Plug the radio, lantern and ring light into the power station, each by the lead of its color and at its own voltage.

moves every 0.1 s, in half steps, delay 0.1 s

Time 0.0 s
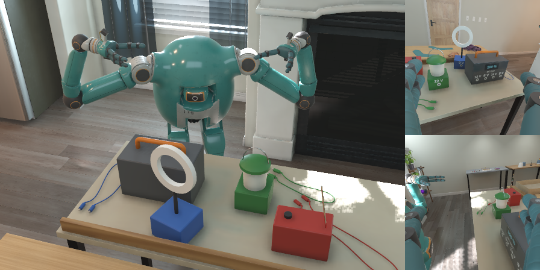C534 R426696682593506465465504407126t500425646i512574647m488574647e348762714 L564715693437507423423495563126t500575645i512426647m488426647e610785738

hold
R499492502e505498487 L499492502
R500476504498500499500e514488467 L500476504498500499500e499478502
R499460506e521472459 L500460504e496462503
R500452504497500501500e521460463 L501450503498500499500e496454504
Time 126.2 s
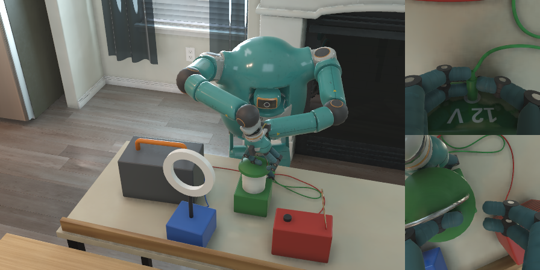C534 R546752573528595516582485445022t500480628i512520631m488520630e482696621 L540794599500600500594500466005t500512628i512491630m488488630e612733623

L502498496
Rt500490507 L504498504
hold
Rt500490507
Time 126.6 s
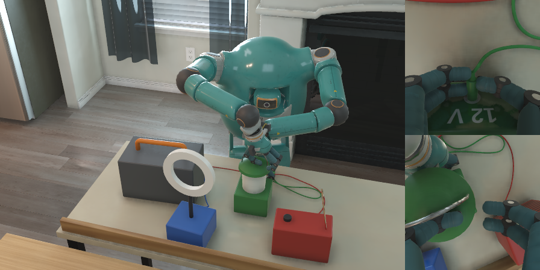C534 R546752573529594516582485445023t500480628i512520631m488520630e482696621 L541794600500600499594500466005t500512628i512491630m488488630e613733623

Rt500490507
hold
hold
R499538502
L501500498
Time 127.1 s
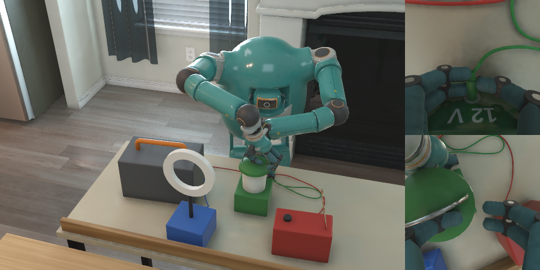C534 R546752573529594516582484445023t500480629i512520631m488520630e481696621 L541794600500600500594500466005t500512628i512491630m488488630e613733623

L501500498
L502500501e501492498
hold
L502500501
hold
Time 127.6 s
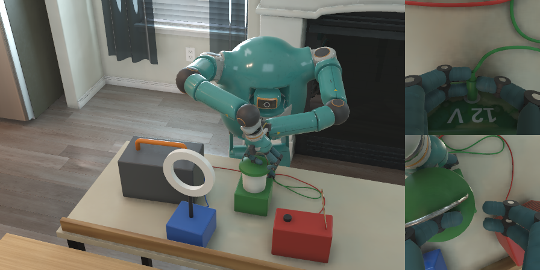C534 R546752574529594516582484445023t500480629i512520631m488520630e481696621 L541794601500600499594500466005t500512628i512491630m488488630e613732623

L500500500
hold
Rt500491507 Li500515491m500516491
Lt500491494i500508495m500509495
Lt500502500i500496499m500498499
Lt500509503i500489501m500492500
Lt500510503i500488501m500491500
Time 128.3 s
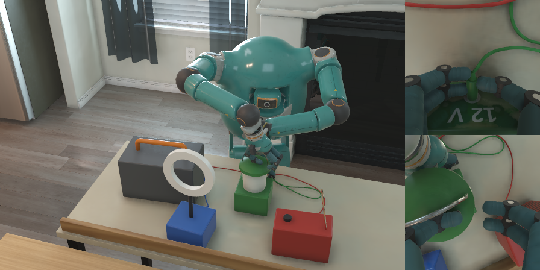C534 R547752574529594516582484445024t500479629i512520631m488520630e481696621 L541794601500600499594500466008t500513628i512489630m488487631e613732623

Lt500510502m500492500
Rt500492506 Lt500503499i500496500m500497500
Lt500500499
R497534496 L499498497i500501500
